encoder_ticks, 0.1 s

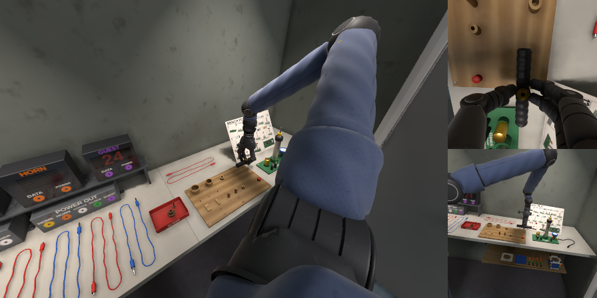R joints 3 117 -43 106 -46 16 124, 418 -842 76, 1 -1 -100, 92 -38 1, 23, tips 0 -22 176, 15 23 178, -15 23 177. Torso joints 654. Base. Head -57 33. Camera 101 -85 700, 45 -70 -55, -84 -54 0
2083,3384,1563,3250,1527,2230,3455,23,0,-22,176,15,23,178,-15,23,177,654,0,0,2048,1395,2425

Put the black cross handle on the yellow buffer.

2098,3407,1551,3236,1524,2261,3438,8,0,-8,171,15,11,174,-15,14,174,655,0,0,2048,1396,2425
